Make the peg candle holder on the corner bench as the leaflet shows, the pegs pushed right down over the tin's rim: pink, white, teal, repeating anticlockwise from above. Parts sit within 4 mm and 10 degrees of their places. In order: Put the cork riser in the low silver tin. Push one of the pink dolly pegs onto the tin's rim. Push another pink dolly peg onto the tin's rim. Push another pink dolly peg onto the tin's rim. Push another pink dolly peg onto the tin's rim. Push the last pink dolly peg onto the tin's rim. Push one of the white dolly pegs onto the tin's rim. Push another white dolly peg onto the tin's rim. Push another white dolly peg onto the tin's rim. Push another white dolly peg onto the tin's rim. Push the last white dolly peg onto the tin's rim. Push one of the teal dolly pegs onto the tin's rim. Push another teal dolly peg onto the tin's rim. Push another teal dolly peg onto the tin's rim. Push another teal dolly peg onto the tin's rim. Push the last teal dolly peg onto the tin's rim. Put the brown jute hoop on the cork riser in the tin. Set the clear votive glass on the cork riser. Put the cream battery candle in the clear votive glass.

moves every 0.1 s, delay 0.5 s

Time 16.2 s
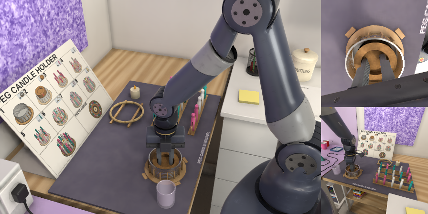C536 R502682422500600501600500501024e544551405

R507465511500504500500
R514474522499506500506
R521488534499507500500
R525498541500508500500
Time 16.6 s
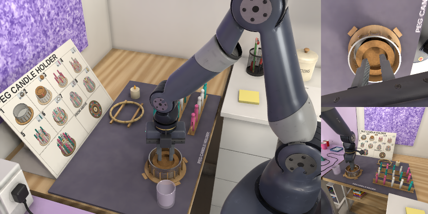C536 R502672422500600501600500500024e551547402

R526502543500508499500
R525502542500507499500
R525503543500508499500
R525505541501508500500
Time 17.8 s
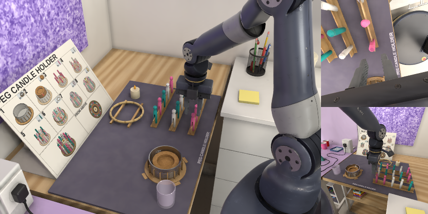C536 R526666464500600499596500471030e563547416

R500509505500501501500
R500515504
R500518502
R500516500
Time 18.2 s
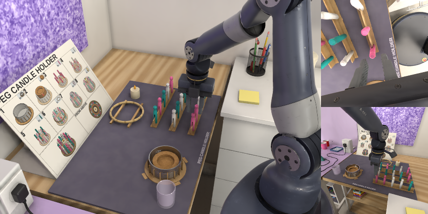C536 R527666466500600500596500470030e563547417

R500512500
R500507500
R501503500
hold
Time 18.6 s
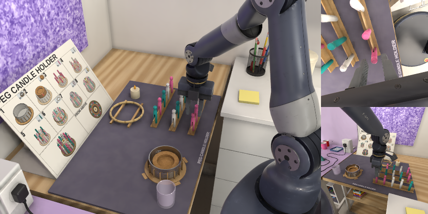C536 R527673467499600500595501470030e561549421

hold
R500499500500500500480
hold
hold
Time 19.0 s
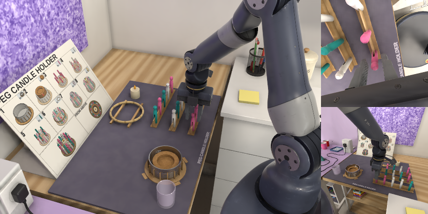C536 R526675467499600500595501470030e559551423

R501500499
hold
hold
R500499500
R500492500
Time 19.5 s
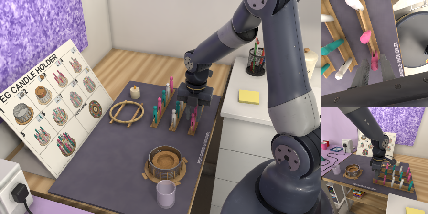C536 R526675467499600500595501470015e559551423

R501484500500499500500
R501474499500497500500
R501468499500495500500
R501468499500490500500
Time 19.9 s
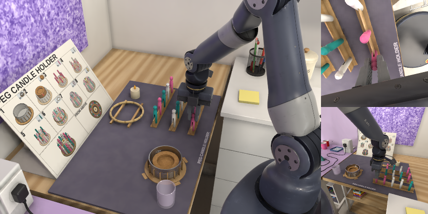C536 R526675467499600500595501470013e559551423

R501471500500485500500
R499475499500483500500
R498478496500482500500
R495484491500482500500
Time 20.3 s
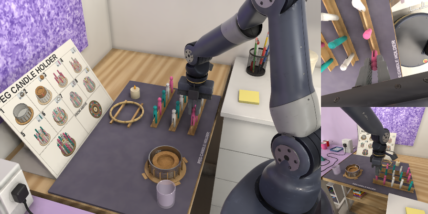C536 R526665467499600500596501474013e564547417

R491489486500482500500
R488495481500482500500
R487499479500482500500
R487500478500482500500
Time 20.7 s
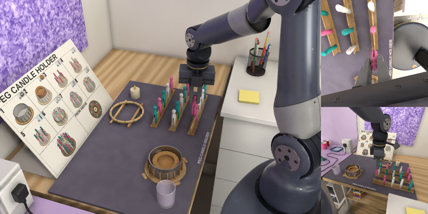C536 R526654466499600500600501498013e568544411

R486500478500483500500
R486499478500483500500
R487500479499482500500
R488500480499482500500
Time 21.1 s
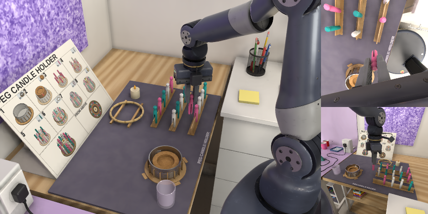C536 R521651458500600500596500529013e568543406

R488500480500482501500
R488499480500482501500
R488499481500482500500
R488501482500483500500
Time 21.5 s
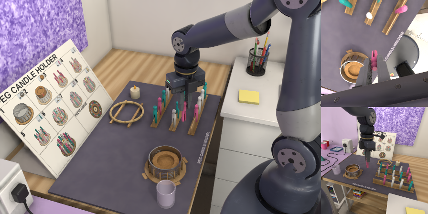C536 R515651449500600500587500550013e568543403

R489503483500483500500
R492507487499482500500
R495512491499482500500
R497517496500483500500
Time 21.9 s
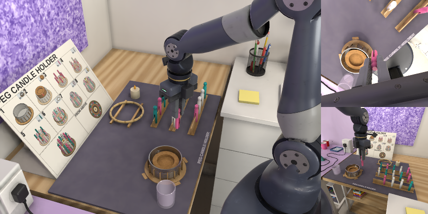C536 R510651441500600500570500572013e567542400

R499519498500484501500
R501515500500488501500
R501510501500493500500
R501505500500496500500
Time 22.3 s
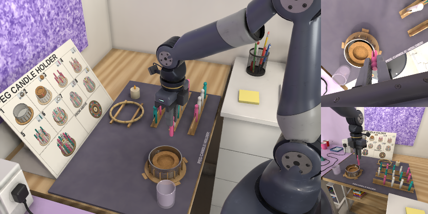C536 R506654435500600500548500588013e564543400

hold
R501499500
hold
hold
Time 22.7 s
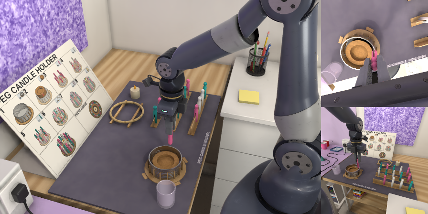C536 R506661434499600500532500595013e560544403

R500502500501500500500
R499505501501499499500
R499507501
R500508500
R501513500
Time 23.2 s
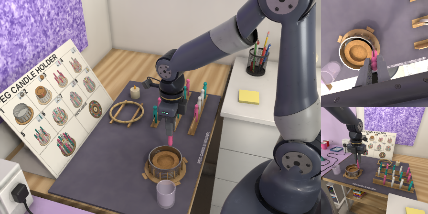C536 R506661434499600500530501595013e560544403

R501517500
R500519500
R501520500
R501515500
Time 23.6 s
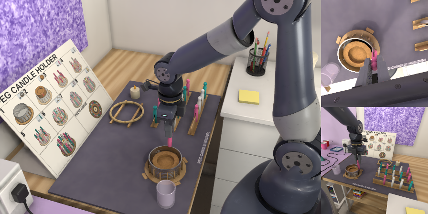C536 R505664434500600500529499596013e558545404

R501509500
hold
R501502500
hold
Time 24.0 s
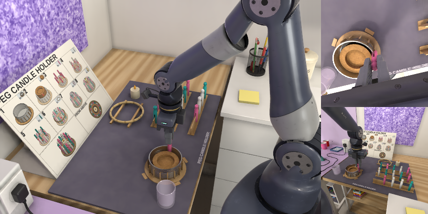C536 R505673434500600500529499596013e552548407

hold
R501502500500500500514
R501502500500500500511
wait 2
R501494500
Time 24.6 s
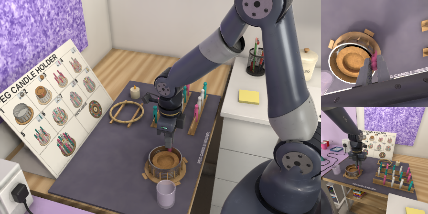C536 R505675434500600501529499596013e551549408

R501486500
R501479501500503500500
R501474502500507500500
R504477505500512500500
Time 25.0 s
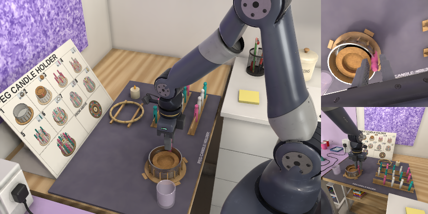C536 R505675434500600501529499596024e551549408

R507485511500517500500
R510492516500519500506
R512497519500519500500
R513499521500519500500
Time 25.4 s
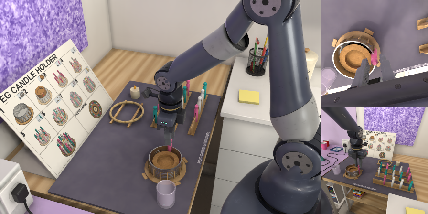C536 R505667435500600501534499594024e556546405

R513500522500519500500
R513500522500518500500
R513500522500518500500
R513501522500519500500
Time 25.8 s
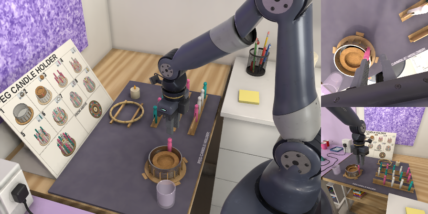C536 R509663441500600501558499582030e560545405

R513501521501519500500
R513501520501519500500
R512500520500519500500
R511501519500519500500
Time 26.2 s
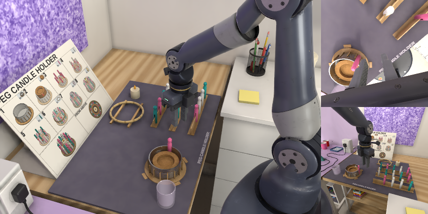C536 R515663452500600500581500559030e561546409

R511502518500519500500
R511501519501519500500
R511501519501519500500
R512502518500519500500
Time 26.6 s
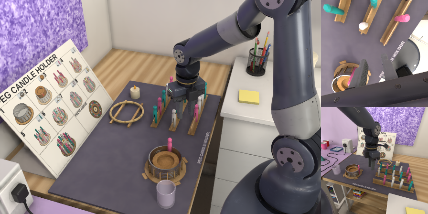C536 R519663460500600500593500537030e562546413

R512502518500519500500
R511502519500519500500
R511502518500518500500
R509501515501515500500
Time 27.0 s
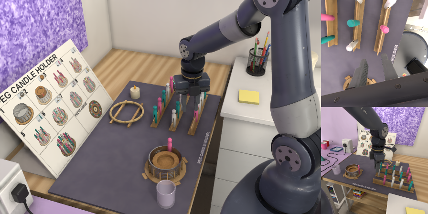C536 R525664469500600500600500505030e562548418

R507501510501511500500
R504500506500506500500
hold
hold
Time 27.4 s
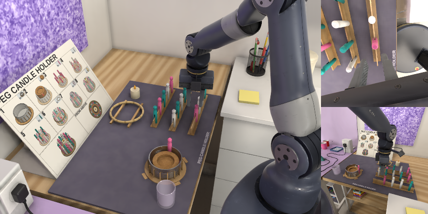C536 R529665476500600500598500481030e563549423

hold
hold
hold
R500500499
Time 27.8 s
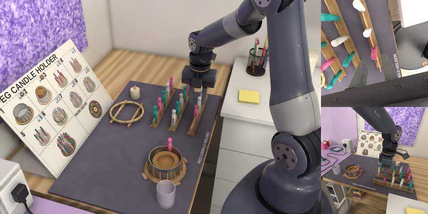C536 R530666480500600500595500470030e563550424

hold
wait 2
R501507500
R501516501
R501520501
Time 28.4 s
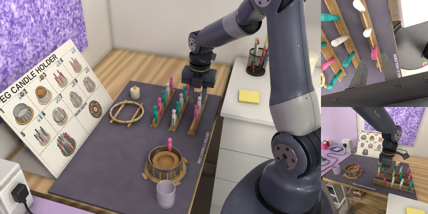C536 R530666479500600500596500470030e563550424

R501520500500501501500
R501514500
R501506500
R500501500
hold
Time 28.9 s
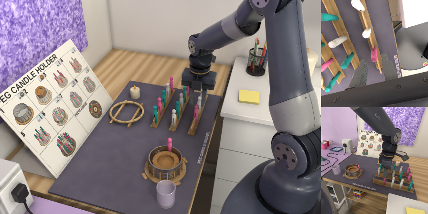C536 R530670480500600500596500470030e561552428

R500500500500499500480
hold
hold
R501499499
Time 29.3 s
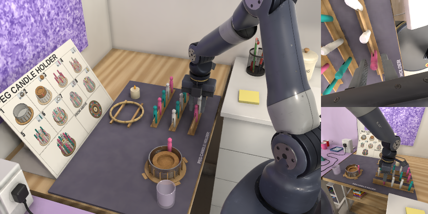C536 R530675480499600500595501469030e560554430

hold
hold
R501496500500500500497
R501488499500500500497
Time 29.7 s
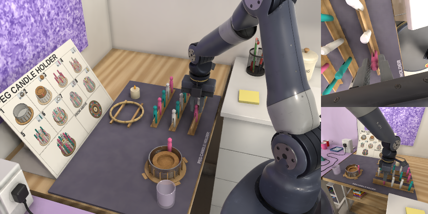C536 R530675480500600500596500470014e560554430

R501477499500501500497
R501465499500501500506
R499457498500502500500
R496454494500504500500
R488464484500506500500
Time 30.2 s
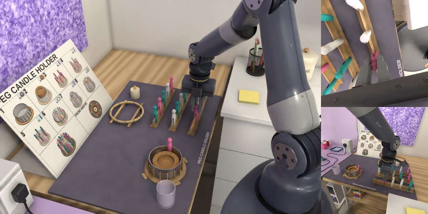C536 R530673480499600500595501470013e561553429

R478481471500506500500
R470494462499505500500
R468499460500505500500
R468500460500506500500
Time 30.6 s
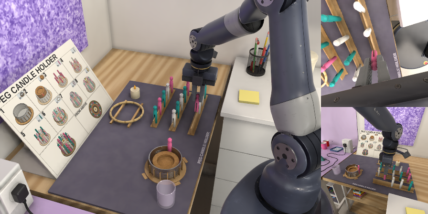C536 R530659479499600500595501468013e566547419

R469500460499506501500
R469500460499505501500
R468500460499505501500
R468500460499506500500
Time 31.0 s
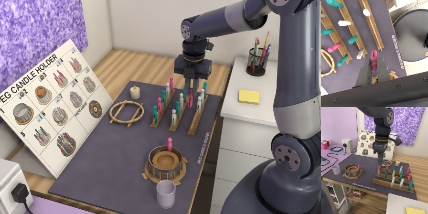C536 R520651466500600501592500460013e565545410

R468500460500506500500
R472506466500505501500
R480518475499505501500
R489524485499505501500
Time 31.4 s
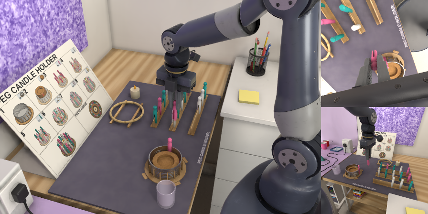C536 R506651448500600501588501452013e562544404

R496522494500504500500
R499514499
R500506501
hold
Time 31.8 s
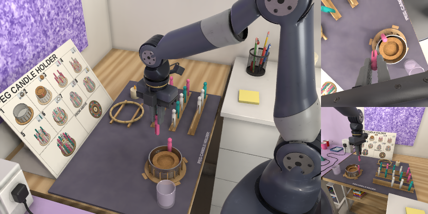C536 R493654431500600501583500444013e556546402

hold
hold
hold
hold
